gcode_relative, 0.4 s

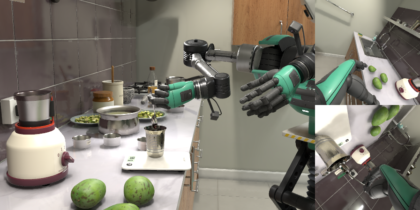R 471 -346 1126, 31 -95 2, 91 29 -29, 0, tips 15 40 124, 24 53 126, 6 52 125, -11 43 56, -22 42 51. L 441 7 1176, 55 -71 -44, -74 -66 15, 96, tips 15 12 123, 21 -106 124, 4 -106 125, -13 -107 122, -28 -104 102. Camera 1128 585 1318, -58 -80 -19, -81 59 0

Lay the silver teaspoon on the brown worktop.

T1 G91 G1 X1.1 Y-7.2 Z8.6 A3.0 B1.6 C-1.0 S0.2
